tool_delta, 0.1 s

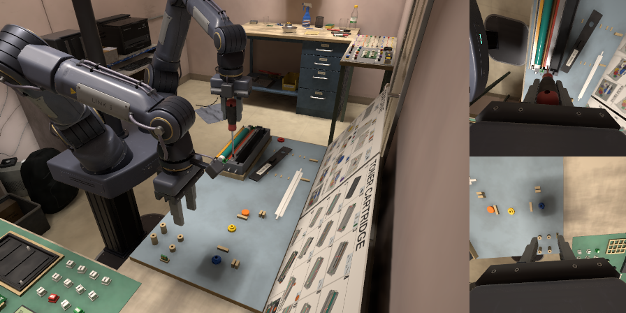R -118 469 494, 0 100 0, -41 0 -91, 40. L -17 416 849, 0 100 0, 96 0 -29, 33. Base. Camera 636, -1 55 83, 100 2 0

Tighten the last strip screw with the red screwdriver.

R500500500 L500500503499500523467 B500500500
